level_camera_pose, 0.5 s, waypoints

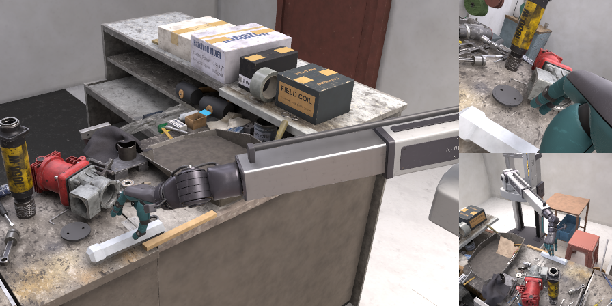R -215 770 995, -39 92 0, -66 -28 70, 65, tips 15 7 122, 24 87 123, 6 87 123, -9 32 78, -18 32 71. Camera 850, 2 50 87, 100 -4 0
R446692499461592500434472570065t500500500i500500500m500500500r500500500l500500500

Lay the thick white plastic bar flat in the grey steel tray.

R444706498461592500434472570060t500502500i500498500m500498500r500500499l500501500
